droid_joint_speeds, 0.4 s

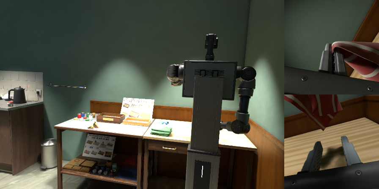R joints -11 1 -48 96 50 3 -3, 457 -80 991, 100 -4 -7, -4 -100 0, 38. L joints 77 8 -84 109 -6 -96 13, 623 -40 1331, 98 -8 -20, -21 -21 -95, 2. Torso joints 943. Base. Camera -1503 40 1423, 95 29 -12, 29 -96 3

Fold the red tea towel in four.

[0.00, 0.00, 0.00, 0.00, 0.00, 0.00, 0.00, 0.65, -0.02, -0.05, 0.05, -0.05, -0.12, -0.06, -0.26, 0.97, 0.000, 0.000, 0.000, 0.000]
